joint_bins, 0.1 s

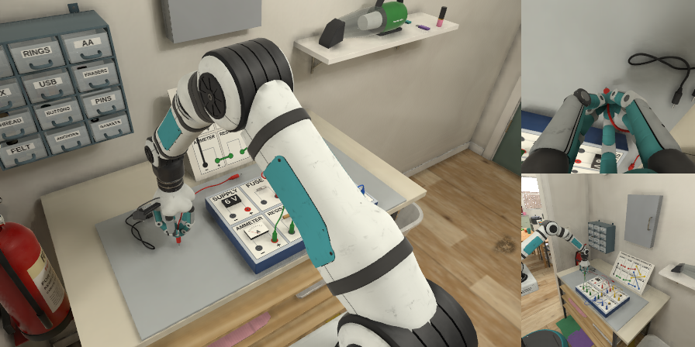R joints -7 50 87 2 44 41, 650 79 67, -3 2 -100, 82 -58 -3, 3, tips 0 -12 145, 10 -7 147, 9 3 146, -3 6 147, -7 -5 147. Torso joints 728. Base. Camera -35 255 811, 66 -41 -63, -52 -85 1

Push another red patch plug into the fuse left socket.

129 124 123 128 136 128 0 128 132 128 126 131 128 125 129 128 128 127 127 129 130 127 128 128 128 128
